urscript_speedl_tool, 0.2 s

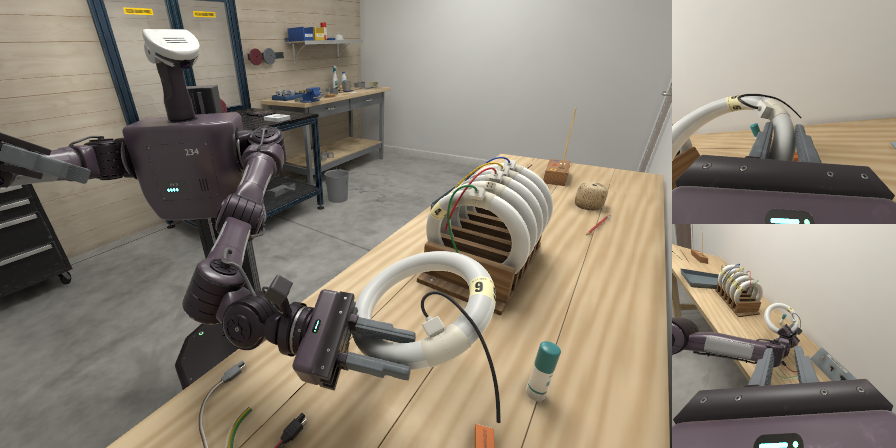R -360 124 428, 95 31 -10, 7 -50 -86, 29. L 65 326 290, 94 -1 -34, -32 36 -88, 31. Camera 467, -2 45 89, 100 5 0

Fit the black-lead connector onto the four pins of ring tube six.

speedl(in_tool([0.000, 0.000, 0.001, 0.00, 0.00, 0.00]), a=5) # right
rq_move(187) # right
speedl(in_tool([-0.140, -0.005, -0.026, 0.03, -0.66, -0.28]), a=5) # left
rq_move(255) # left
